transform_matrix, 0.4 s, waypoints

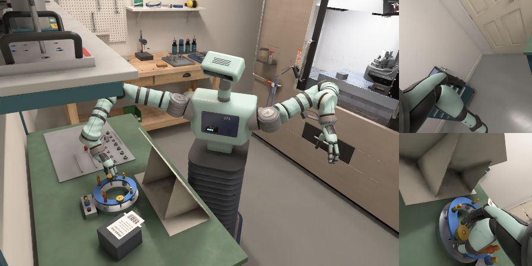R 451 -428 80, 0 0 -100, 44 90 0, 36, tips 12 15 104, 20 64 105, 5 64 105. L 329 448 304, 0 0 -100, -91 -42 0, 81, tips 13 10 103, 18 -89 104, 3 -90 105. Base. Camera 1303 157 882, -85 -18 -50, -24 97 5
right matrix: -0.898 0.440 0.001 0.451 0.440 0.898 0.001 -0.428 -0.001 0.001 -1.000 0.080; gripper: 0.036; thumb: 0.012 0.015 0.104; index: 0.020 0.064 0.105; middle: 0.005 0.064 0.105
left matrix: 0.422 -0.907 0.000 0.329 -0.907 -0.422 0.003 0.448 -0.002 -0.002 -1.000 0.304; gripper: 0.081; thumb: 0.013 0.010 0.103; index: 0.018 -0.089 0.104; middle: 0.003 -0.090 0.105
base: 0.000 0.000 0.000

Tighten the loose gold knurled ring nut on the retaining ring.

right matrix: -0.897 0.441 0.000 0.451 0.441 0.897 0.001 -0.428 0.000 0.001 -1.000 0.080; gripper: 0.021; thumb: 0.013 0.023 0.104; index: 0.020 0.057 0.105; middle: 0.005 0.057 0.105
left matrix: 0.422 -0.907 0.000 0.329 -0.907 -0.422 0.003 0.448 -0.002 -0.001 -1.000 0.304
